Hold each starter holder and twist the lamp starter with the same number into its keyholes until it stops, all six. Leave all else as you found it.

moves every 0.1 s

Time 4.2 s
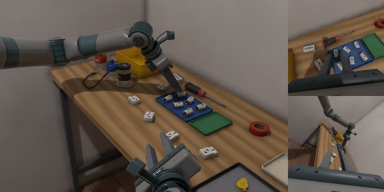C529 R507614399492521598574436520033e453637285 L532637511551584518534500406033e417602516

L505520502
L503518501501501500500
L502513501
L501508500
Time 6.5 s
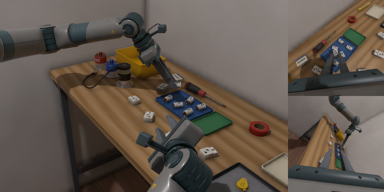C529 R514614419492527596561425526033e460630301 L527628500557582492488498401020e408592522

R510498536498499493500 L484482469498523498500e490493504
R509499536498499493500 L484483468498523498500
R510499536498500493500 L484485468499523498500
R510499536498500493500 L484486469499523498500
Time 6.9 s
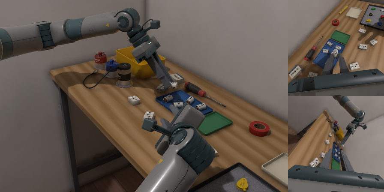C529 R518615432493530595555421529033e463624311 L522622489555580475462498408020e405589524

R509498536498500494500 L484488469499524498500
R508499536498499493500 L485489470499524498500
R508499536498499493500 L486491472498523498500
R508499536498499492500 L487492474498523498500
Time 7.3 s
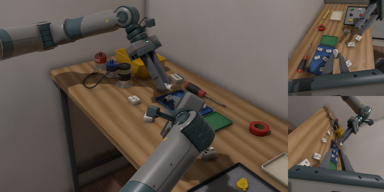C529 R521615444494532594548418532033e466617322 L518619480548578460438498422020e405589524

R506499536497499492500 L489493477498523498500
R504500535497499491500 L490494480499523497500
R500500532497499492500e501477527 L492496484499522498500
R497501527498500493500e501482521 L493497487499519498500
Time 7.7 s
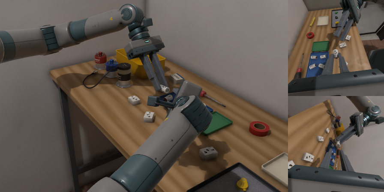C529 R522615456495536593539415535033e467609333 L515618474537576447420498441020e409592522

R495500520499500495500e501486513 L495497491499515499500
R494500512e502491508 L496498495500509499500
R496499506 L498498497500505499500
hold
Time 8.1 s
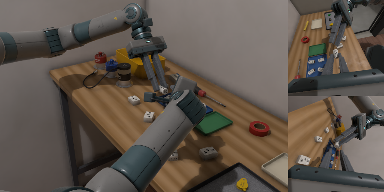C529 R521615461496537593536414536033e467606336 L514618472532576443413499450020e412594521

hold
R498499499
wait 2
R497499501
R495500504500500501497
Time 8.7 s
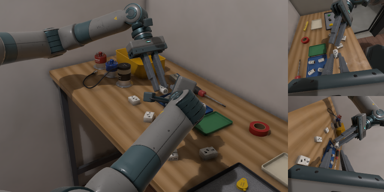C529 R521616461496537593537414536032e467606336 L514618472532576443413499450020e413594520

R492501509
R490501512500501501500
R489501513
R490500512e499496509
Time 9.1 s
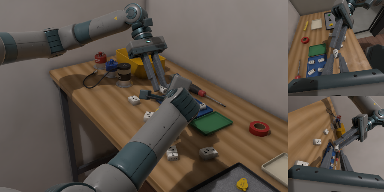C529 R518616466496537593538414535030e466606338 L514618472532576443413499450020e413594521

R493500509500500500500e500493507
R495499506e502491506
R496500503
R497499501
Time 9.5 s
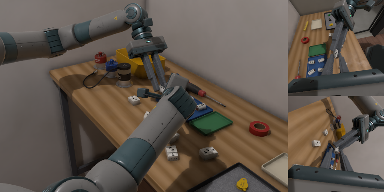C529 R517617468496537593538415536030e467604339 L514618472532576443413499450020e413594520

hold
R499498499500500500470
hold
hold
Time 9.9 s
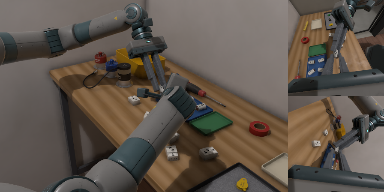C529 R517617468496537593538415536020e467604339 L514618472532576443413499450020e413594520

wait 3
L499498499500500500513
hold
hold
L498499499
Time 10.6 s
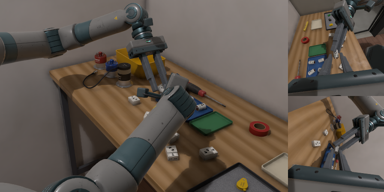C529 R517617468496537593538415536020e467604339 L514617472532576443413499450033e413594520

L497499501
L496498503
L493496511501499500527
L490494520
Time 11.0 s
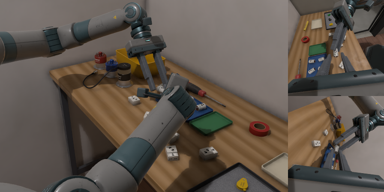C529 R517617468496537593538415536020e467604339 L513617473532576443413499450042e412593521

R499498496500502503500 L487494534501497501500e484489507
R499496492500504506500 L487496546501494501500
R501494484499507511500 L491501557502492501500
R503491477499509515500 L496506562503491502500
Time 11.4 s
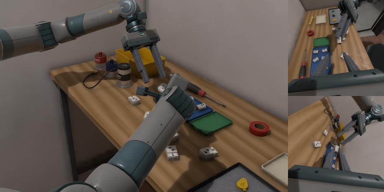C529 R517616465498538593547418534020e467605337 L510617490535577446417499444060e405589524

R505488469499511518500 L500511565503490502500
R507486462499512519500 L503516565503490502500
R508483455499513520500 L506520565503490502500
R509481449499512520500 L508523564504490502500
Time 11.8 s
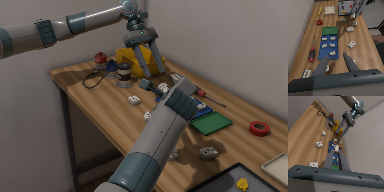C529 R520611453504539592568432526020e471606324 L512622512539579452424498435060e404587524

R510479445499512520500 L508526560504489502500
R511479442499512520500 L508530554504489502500
R510478440499512520500 L506529542504490501500
R511477438499512520500 L504524528503492501500
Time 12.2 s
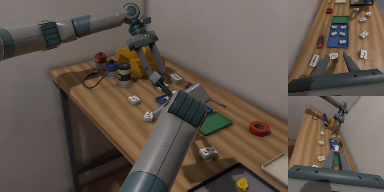C529 R524605433508541591585450516020e474605307 L515632530542581460432499427060e408588523

R511477437499512520500 L502516515503494501500
R511477438499512520500
R510479441499512520500
R510479444499512520500e500489466
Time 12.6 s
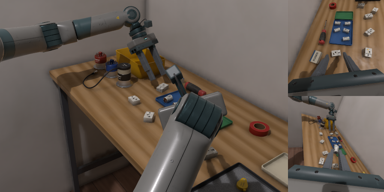C529 R528597413511544589596472502020e475601291 L515635532543582463435500424060e408589523

R509481449499513520500 Le504505498
R508483454498513520500
R507485460498512519500
R506487467499512519500
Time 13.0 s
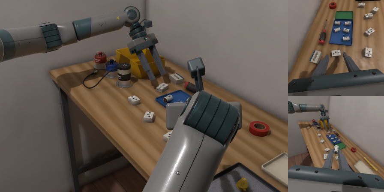C529 R531593399513548587599492490020e474597280 L515635532543582463435500424060e408590523

R504490475499510517500
R502494483499508513500
R501496490499505508500
hold
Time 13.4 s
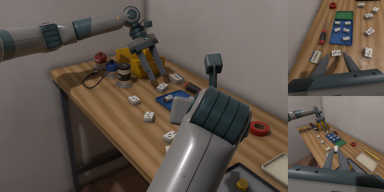C529 R532590392513552585597509479020e474594276 L515635532543582463435500424060e409590523

hold
hold
R498499500500501502500 L499502498
R498499501501503503500 L500506497
R498499503501505507500 L502513495
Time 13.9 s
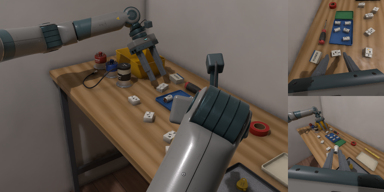C529 R532590392513552584597511478020e474593276 L515636532543582463435500424060e409590523

R498500505501507509500 L503518494
R497501507501508512500 L503520494
R497502508501509513500 L503519495500500499500
R497502510501509513500 L501514497
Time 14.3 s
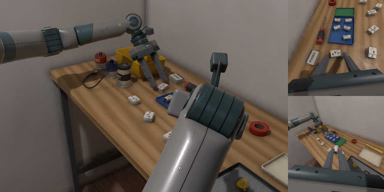C529 R532591394514553584592524469020e475593278 L517643531543582463435500424060e410594521

R496502511501509513500 L500509497500500499460
R496503513501509514500 L499504498500500500460
R496504514501510514500 L499500498500500500460
R496504516501510514500 L499498499
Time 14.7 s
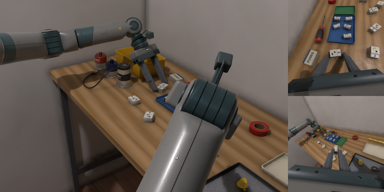C529 R531592399515554583583538460020e476593281 L517646530543582463435500424054e410595521

R496504517501510513500 L499498499500500500460
R495504518501510513500 L499498499500500500490
R495504519501509513500 L499498499500500500490
R495505520501509514500 L498499499500500500490
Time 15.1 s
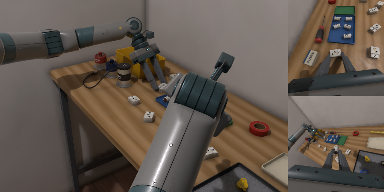C529 R530594405515556582571551452020e477593286 L517646530543582463435500424045e410595521

R496505520501509514500 L498498499
R495505521501510514500 L498496499
R495505521501510513500 L499492498
R495506522501510513500 L499483495502502498500
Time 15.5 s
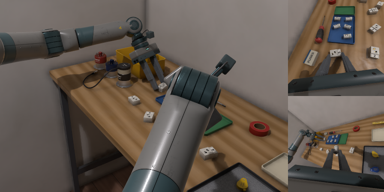C529 R529596412515557581558561446020e477592292 L517645530543582463435500424045e410595521

R495506522501510513500 L499474490505504497500
R495506522501510514500 L501465480510507494500
R495505521501510514500 L504461470513509492500e487484507
R496505520501509514500 L507464457515511491500e489488505
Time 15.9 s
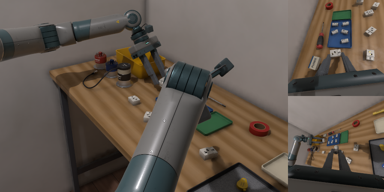C529 R527599420515559580538571441020e478592299 L518635525546583468430511429045e406589523

R496506520501509513500 L509468448515512491500
R496506520501510513500 L512474441515511491500
R496506520501510513500 L513478437514511491500
R496505519501510514500 L514483435514510491500
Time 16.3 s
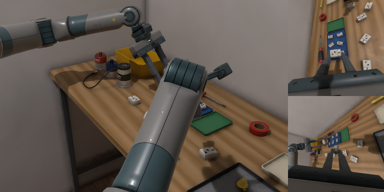C529 R527601428514560579519576438020e478592306 L522626507550583477424530442045e404586525

R497506517501510514500 L514485435513510492500
R498505516501510514500 L515487434513510492500e530525487
R498505515501510513500 L515489434513510492500
R498504514501509513500 L516490433514510491500
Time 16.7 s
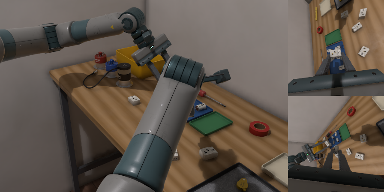C529 R526603434513562578499578438020e477592312 L527622485556582484422545458045e413592521

R499504513501509513500 L516491435514511491500
R499504511501509513500 L515492437515511491500
R500505510501509513500 L514494441516512491500
R502506510501508511500 L512495449516512490500
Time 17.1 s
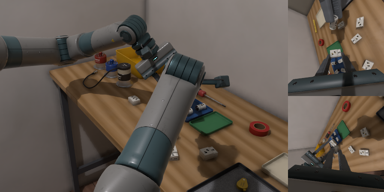C529 R526605438511563577480578440020e477592317 L533620464562578491423559477045e426600514

R504507510501506509500 L509496459515511491500
R505507508501504505500 L506497473511508493500
R505505506 L503498484507505496500
R503503503 L501499492504503498500
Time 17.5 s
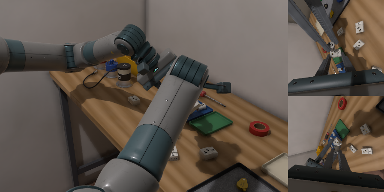C529 R528608441510563577471576442020e476592322 L536620453568573495427568494045e433604509

hold
hold
hold
R500501501500501500500
R502504503
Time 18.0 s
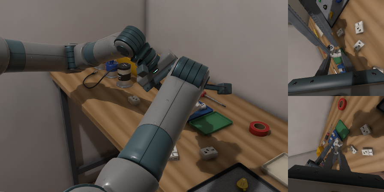C529 R529609442511563577471576442020e476592322 L536620452569573495427568496045e433605508

R504507505
R506508506 L499498500
R505507506500501500500
R504505505
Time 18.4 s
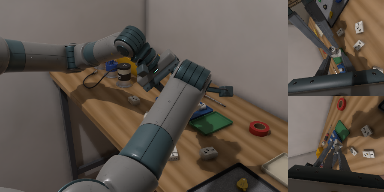C529 R531612444511563577470576442020e475592325 L536620452569573495427568496045e433605508

R503503503501502501500
R502502501502502501500
R501501501502502502500
R501501500502503502500
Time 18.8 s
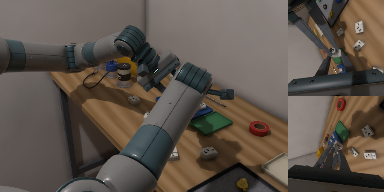C529 R532613445512561578468577444020e475593326 L536620452568573495427568496045e433605508

R501501500502503502500
R500501500502502502500
hold
R499499499
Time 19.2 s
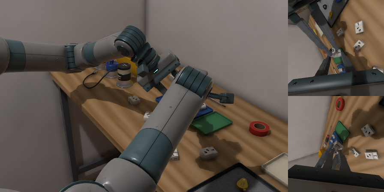C529 R533613446512560579465577447020e474595326 L536620452568573495427568496045e433605508

hold
R499499499 L498498499500500499500
hold
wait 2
R499499499502503502500
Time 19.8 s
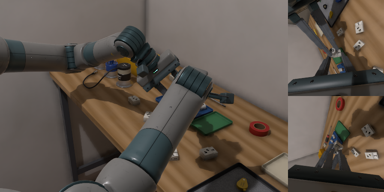C529 R533613446512560579465577447020e474595326 L536620452569573496427569496045e433605508

R499499499504506504500
R499499499508509508500
R499499499510512510500
R500499499512514512500 L499498499
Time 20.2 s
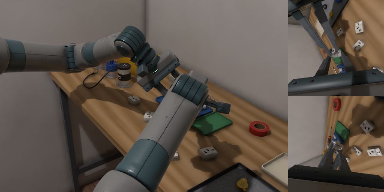C529 R533613446516553583453578459020e473599324 L536620452569573495427568496045e433605508

R500498499513515513500
R500498499513515513500
R499499499513515513500e488530497
R499499499513515513500
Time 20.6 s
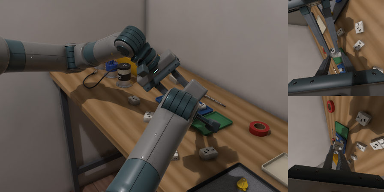C529 R533613446524543587436574481020e470609321 L536620452568573495427568496045e433605508

R499499499513515513500
R500498499513515512500
R500498499513514512500
R500498499511513511500
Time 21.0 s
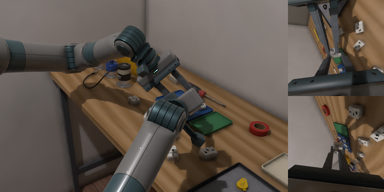C529 R533613446532535588426567501020e465619321 L536620452569573495427568496045e433605508

R499499499510511510500
R499498498508508507500
R498497498506506505500
R498496497504504503500
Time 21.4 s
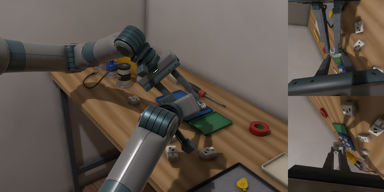C529 R533613445539529587420559516020e461625323 L536620452568573495427568497045e433605508

R497496497 L499498499
hold
hold
hold
R498497499500500501510
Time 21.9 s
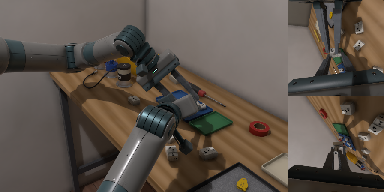C529 R533613445540529587420558517019e460627323 L536619452569573495427569497045e433605508

hold
hold
hold
R498499499
R497498497
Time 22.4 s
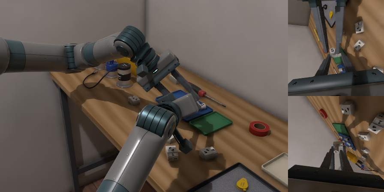C529 R532612445540529587420557517029e460626323 L536620452569572495427569496045e433605508

R495496494 L499499500
R492492489 L499500503499499501500
R490490486 L500501509497498502500
R490490486 L499503520493495504500
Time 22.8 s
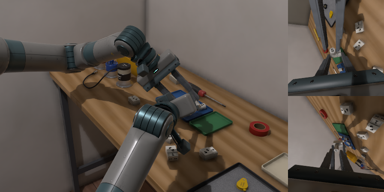C529 R531611442540529587420557517029e460628321 L536620453568573495427568495045e433604509

R491492489 L498505531489492506500
R494494493 L495507543486490507500
L492508551485489508500
L488507557485489508500e468483519
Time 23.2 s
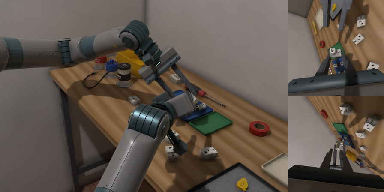C529 R529609440540529587420557517029e459629319 L535623466563577491423560478045e425601514

L486507559485489508500
L484507560486490508500
L483507561486490508500
L482508561487490508500
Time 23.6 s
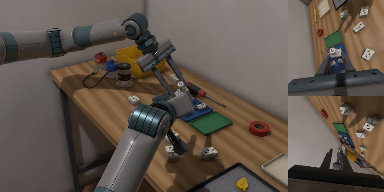C529 R529609439539529587420557517029e459628318 L531626486557581484422547459045e414593521

L481508561487490508500
L481511560487490508500e481485508
L480512560486490508500e487492505
R499499499 L481515558486489508500e493502501
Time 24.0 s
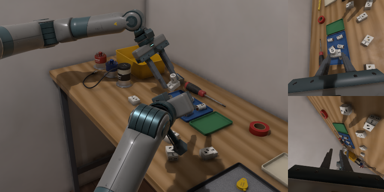C529 R528609440539529587420557517029e459628318 L525629505552583478423533445045e406586524

L481518555485488508500
L483522548485488509500
L484525541485489509500
L488526529487490508500
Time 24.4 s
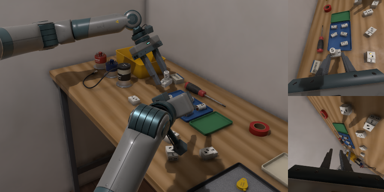C529 R529609440539529587420557517029e459628318 L520636523547583469429514431045e406589524

L492524519490492506500
L495519509494495504500
L497513504
L498507500499499501500
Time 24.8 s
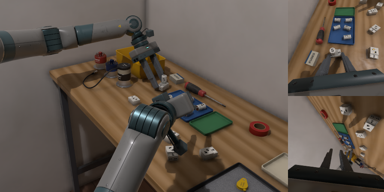C529 R529609440539529587420557517029e459628318 L518644530544582463435501424045e409593522

L498504499500500500514
hold
L499500499500500500500
hold
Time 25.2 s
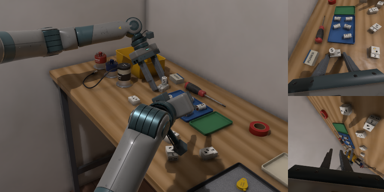C529 R529609439539529587420557517029e459628318 L517646530544582463435500424059e409594522

hold
hold
R498498498500499498504 L497495500
R497498496500497497500 L497489500
